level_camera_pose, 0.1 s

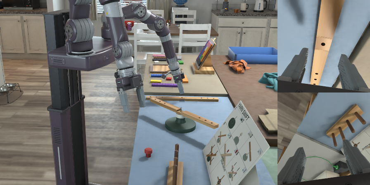R -15 496 1196, 21 95 -24, 75 1 66, 72. L 286 738 2073, 32 95 -2, 6 0 100, 60. Base. Camera 808, 0 34 94, 100 0 0
R496624549521595476575501566072 L572685768532595498506500600060 B500500500

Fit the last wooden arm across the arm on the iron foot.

L575688768532595498506500600060
